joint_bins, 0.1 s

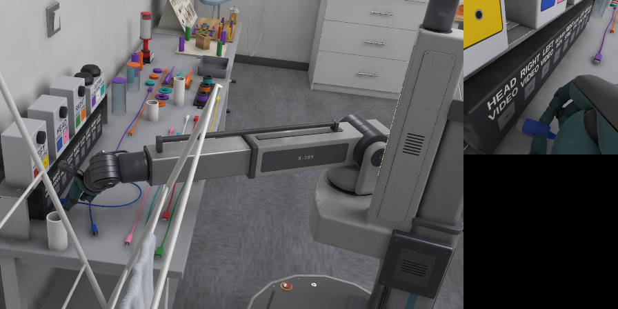R joints -38 89 236 -41 -76 124, 756 397 31, 45 25 -85, 37 -93 -8, 0, tips 17 35 104, 19 60 105, 7 32 69, -8 29 63, -17 31 56. Torso joints 494. Base. Camera 61 1417 874, 22 -85 -48, -95 -30 10

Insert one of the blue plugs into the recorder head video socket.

128 128 128 128 128 128 0 128 128 128 128 128 128 128 128 128 128 128 128 128 128 128 128 128 128 128
